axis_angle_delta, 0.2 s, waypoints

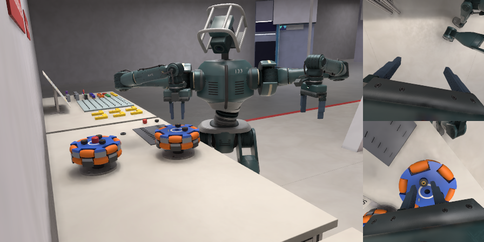R 319 -229 157, 0 0 -100, 7 100 0, 36. L 361 339 173, 0 -1 -100, -96 -27 0, 110. Base. Camera 1619 -89 480, -96 -9 -26, -8 100 -4

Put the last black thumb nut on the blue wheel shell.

right position: 0.0 0.0 1.5; rotation: -0.37 0.91 -0.16 0.2
left position: 0.0 0.0 0.0
base: 0.0 0.0 0.0
